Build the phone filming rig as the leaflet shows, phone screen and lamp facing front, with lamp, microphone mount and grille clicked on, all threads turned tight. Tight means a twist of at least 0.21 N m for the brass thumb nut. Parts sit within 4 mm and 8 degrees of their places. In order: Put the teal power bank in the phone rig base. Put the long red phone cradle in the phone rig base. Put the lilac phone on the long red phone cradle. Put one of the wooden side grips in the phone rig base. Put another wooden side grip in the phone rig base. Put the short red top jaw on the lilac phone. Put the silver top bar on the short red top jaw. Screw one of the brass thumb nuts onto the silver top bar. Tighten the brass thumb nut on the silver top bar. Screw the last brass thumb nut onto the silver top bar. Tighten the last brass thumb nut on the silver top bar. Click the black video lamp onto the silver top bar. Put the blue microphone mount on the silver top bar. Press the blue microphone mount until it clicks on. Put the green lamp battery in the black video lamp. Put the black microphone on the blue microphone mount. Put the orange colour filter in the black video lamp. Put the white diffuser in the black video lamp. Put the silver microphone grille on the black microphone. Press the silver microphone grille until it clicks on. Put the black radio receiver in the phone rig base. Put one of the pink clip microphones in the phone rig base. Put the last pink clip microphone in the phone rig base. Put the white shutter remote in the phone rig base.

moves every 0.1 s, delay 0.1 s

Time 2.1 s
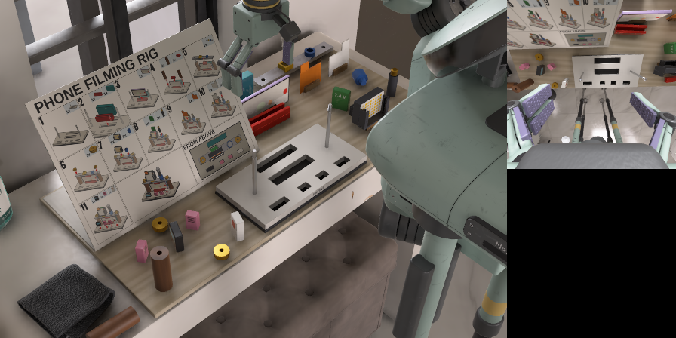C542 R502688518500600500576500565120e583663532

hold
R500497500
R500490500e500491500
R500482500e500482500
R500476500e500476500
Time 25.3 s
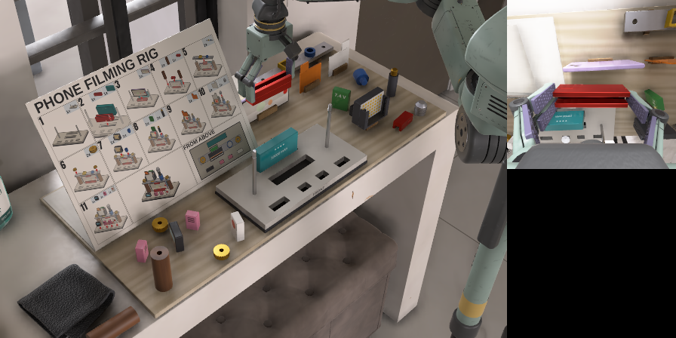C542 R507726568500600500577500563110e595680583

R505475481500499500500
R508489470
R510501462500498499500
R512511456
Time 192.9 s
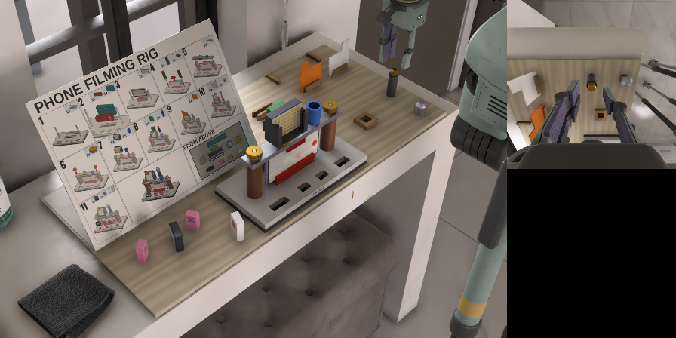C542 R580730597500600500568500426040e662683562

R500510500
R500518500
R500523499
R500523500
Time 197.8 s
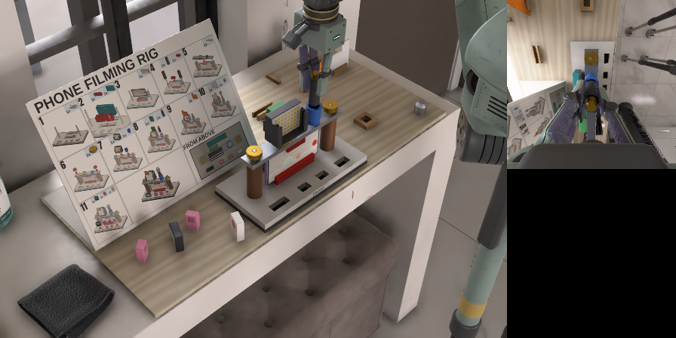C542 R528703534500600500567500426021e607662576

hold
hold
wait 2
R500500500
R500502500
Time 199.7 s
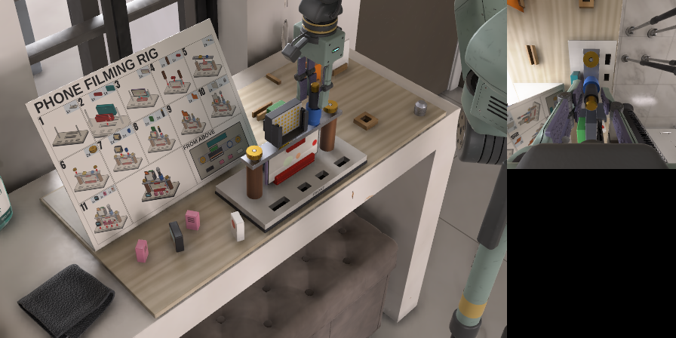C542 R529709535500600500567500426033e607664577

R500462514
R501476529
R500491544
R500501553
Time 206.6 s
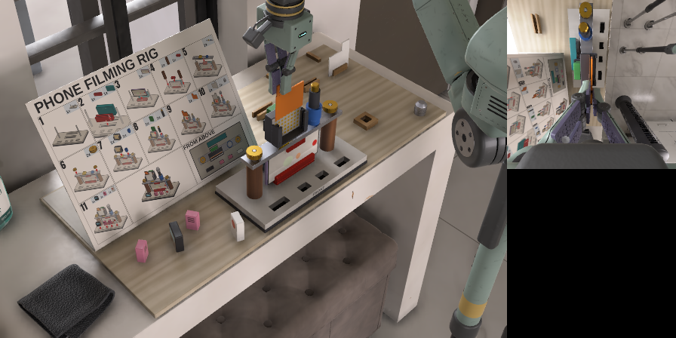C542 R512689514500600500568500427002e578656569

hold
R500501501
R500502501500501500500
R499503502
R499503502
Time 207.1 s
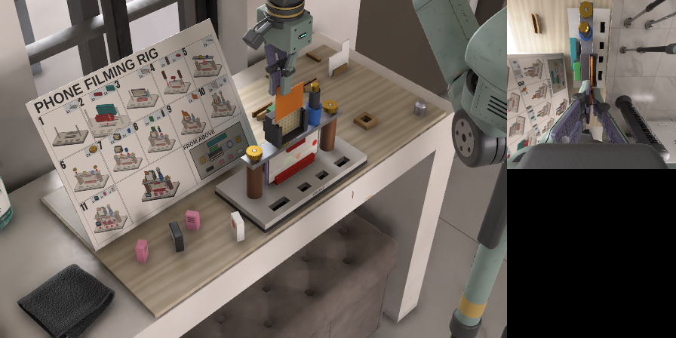C542 R512689514500600500568500426002e578656569

R499506501
R500508500
R500506500
hold
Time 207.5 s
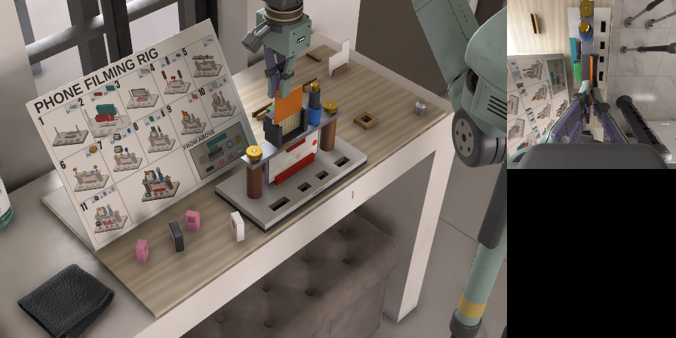C542 R511692515500600500567500426002e578657570

hold
R500512500
R500523500
R500527500
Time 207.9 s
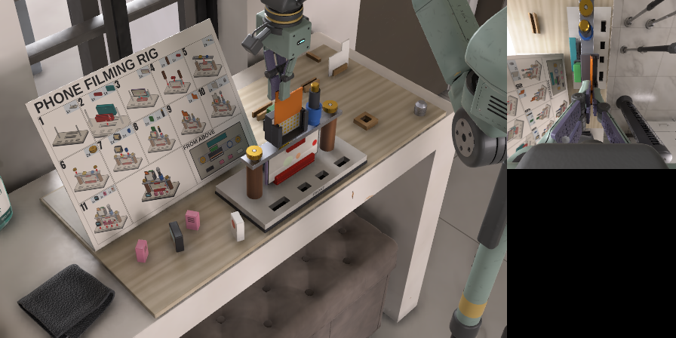C542 R511694515500600500567500426002e578658570

R500522500499500500500
R500513500
R501506500499500500510
R500502500500500500507
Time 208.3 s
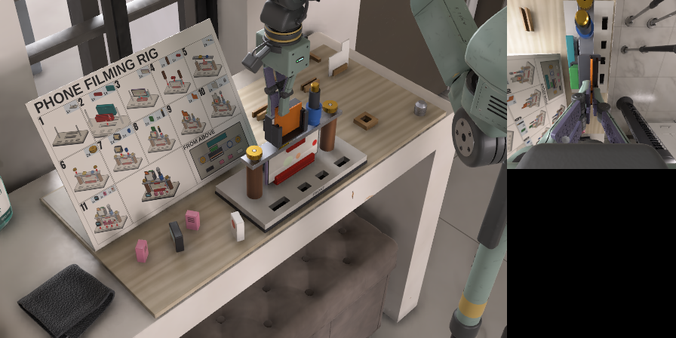C542 R511702515500600500567500426002e578662572

hold
hold
hold
hold
R501486503
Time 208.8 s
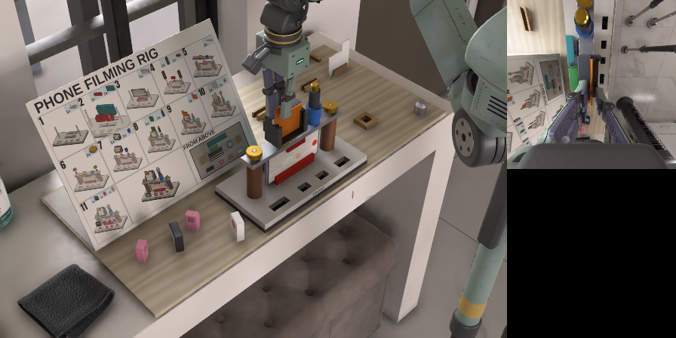C542 R511702515500600500568500426013e578662572

R503474507500500500508
R507473517
R512485529
R516497541
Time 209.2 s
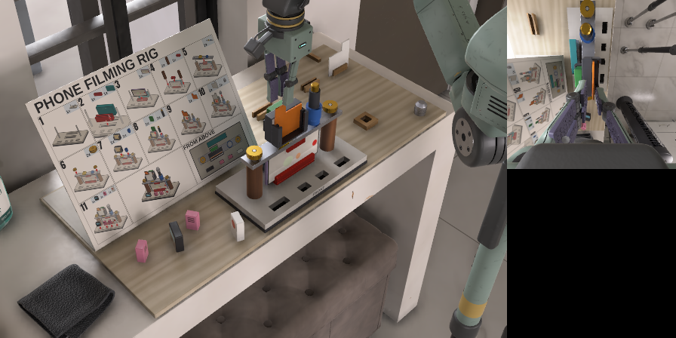C542 R513694518500600500568500426017e580660572

R519506548
R520511551
R520513552e541513510
R521513551e543506505
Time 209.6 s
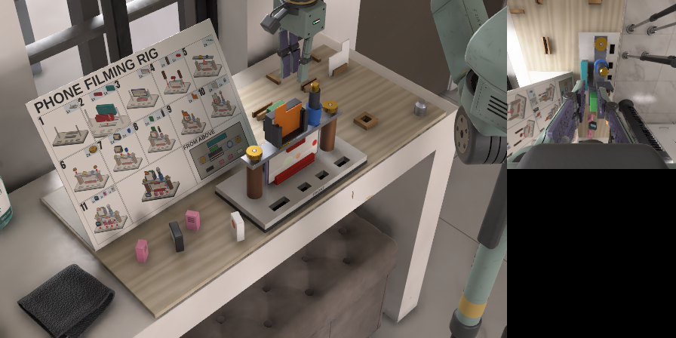C542 R520695537500600499567500426021e594666578

R521513551e541507503
R521513553e540503499
R520513552e536504498
R520512552e531506498
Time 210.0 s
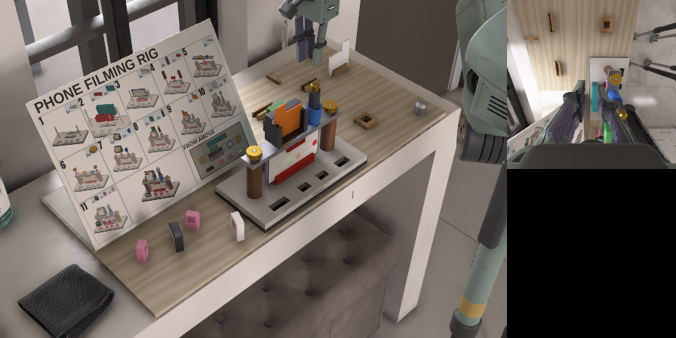C542 R529701558500600499568499426021e611669579

R521513552e529501495
R521513554e527502495
R521513553
R521513552
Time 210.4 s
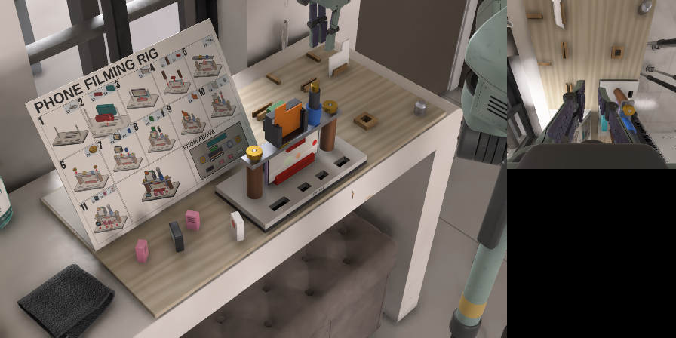C542 R537706580500600499567499426021e624671578

R521514553e515506498
R520513553e512496495
R520512551
R519514550
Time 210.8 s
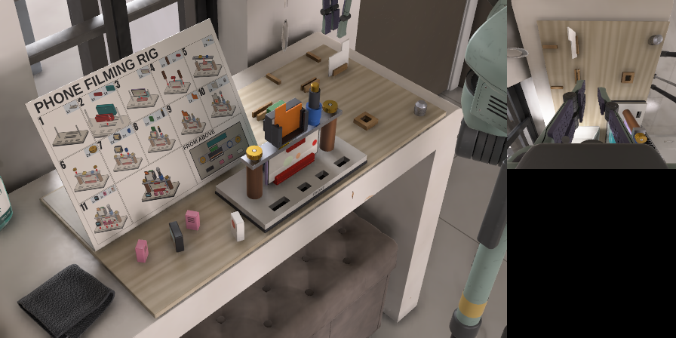C542 R546712601500600499568499426021e630673577

R518517546
R514522536
R510526526
R505528516
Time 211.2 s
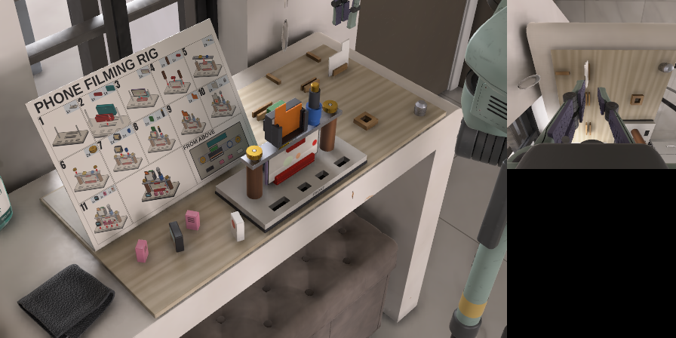C542 R553719620500600499568499426021e631678578

R501528507
R500517501
hold
R500500500
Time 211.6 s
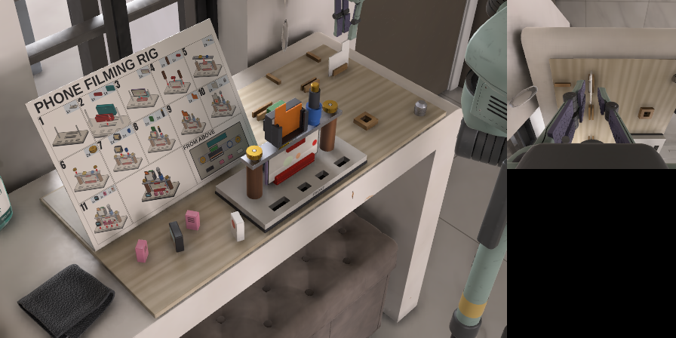C542 R555729624500600499568499426021e632683579

hold
R499499500500502500500
R499496499500512500500
R498492498500523500500
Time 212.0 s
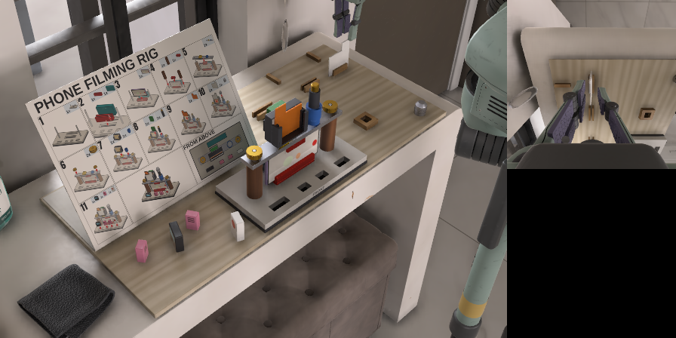C542 R555729624500600500567500426021e632683579

R498493498500529500500
R497495498500531500500
R497497498500533500500
R497497497500534500500
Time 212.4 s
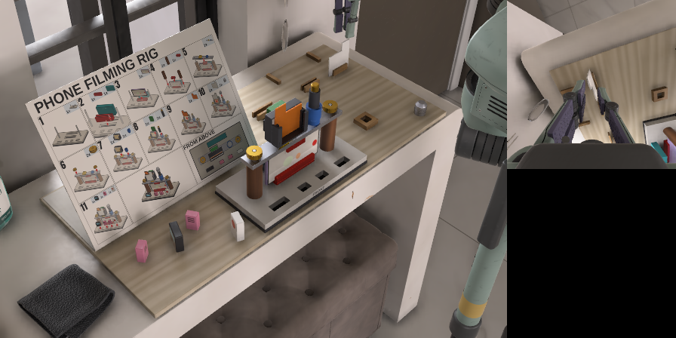C542 R554727623500600500541500409021e631680579

R497498497500534500500
R498498497500534500500
R498498498500534500500
R498498498500535500500
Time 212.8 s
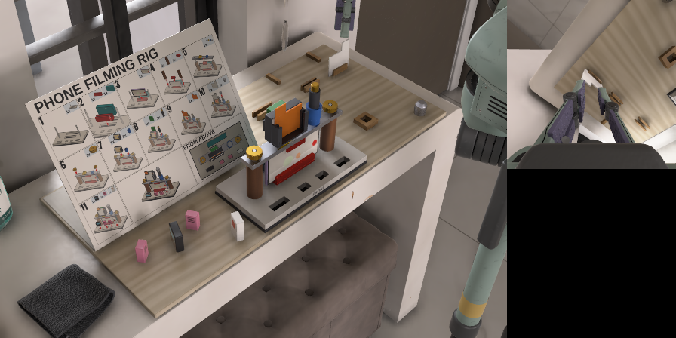C542 R553726622500600500488500401021e630677578

R497498497500534500500
R497499497500534500500
R497499497500534500500
R497499498500534500500
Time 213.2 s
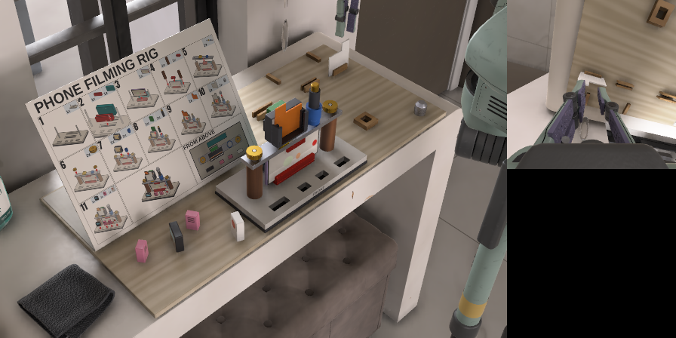C542 R552725621500600500443500418021e630674577

R497498498500534500500
R497499498500534500500
R497499497500535500500
R497499497500534500500e499499500
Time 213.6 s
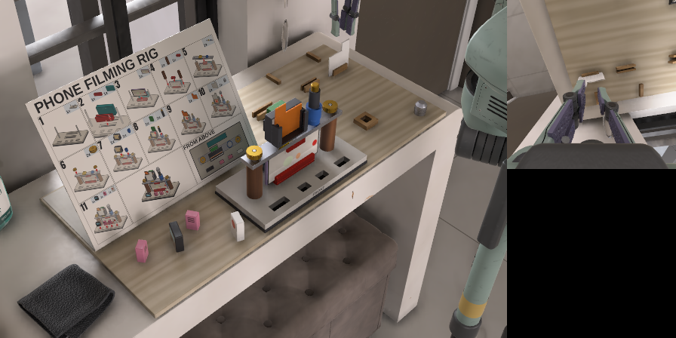C542 R550725620500600500411500455021e629670576

R497499497500534500500e500506502
R498501498500534500500
R498500498500534500500
R497500497500534500500e498495499
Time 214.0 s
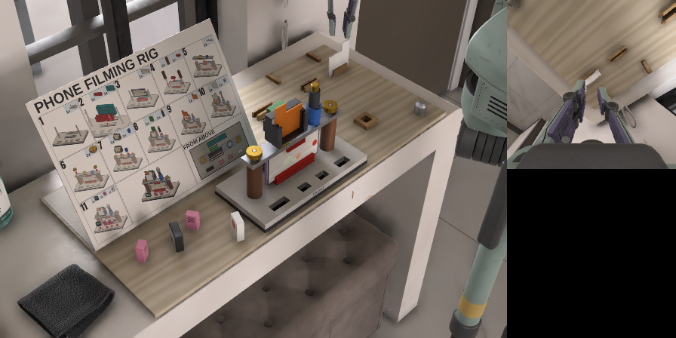C542 R549724619500600500400500501021e629671576

R497500497500533500500e499506503
R497502498500533500500
R497502498500532500500
R498503498500529500500
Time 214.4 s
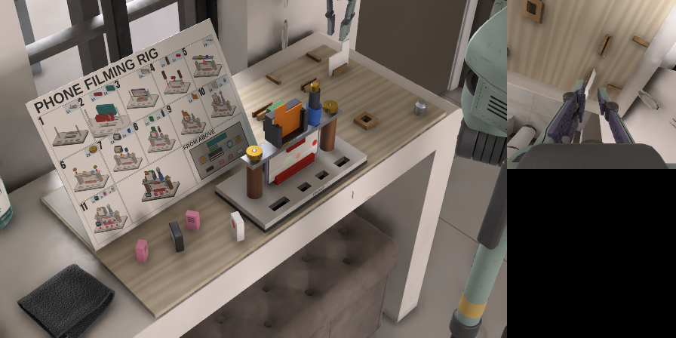C542 R548725618500600500412500547021e628671577

R498509498500521500500
R499515499500514500500
R499512499
R500505500
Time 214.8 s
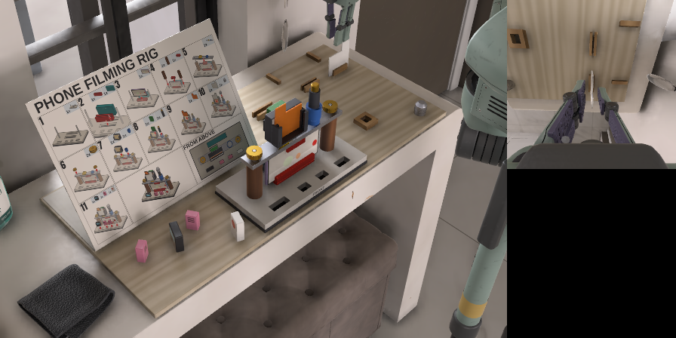C542 R547728617500600500431500573021e628670576

hold
hold
R501507501500501500500
R501515501
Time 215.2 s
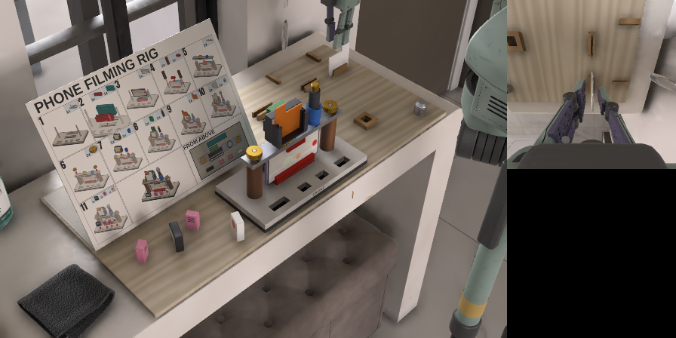C542 R547729617500600500432500573021e628670577

R501520501500501500500
R500519501
R500511500e501509503
hold
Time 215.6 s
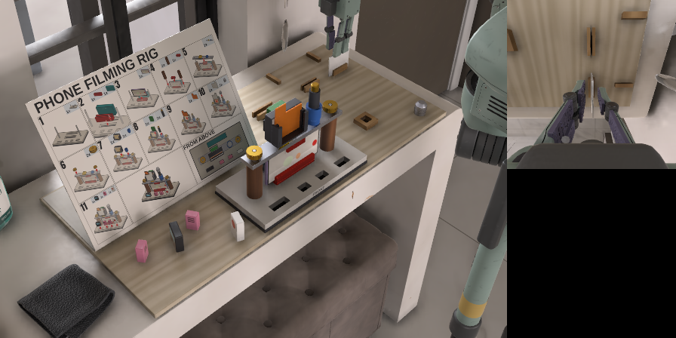C542 R548736618500600500433500574021e629673578

R500500500
R500500500500500500479
hold
hold
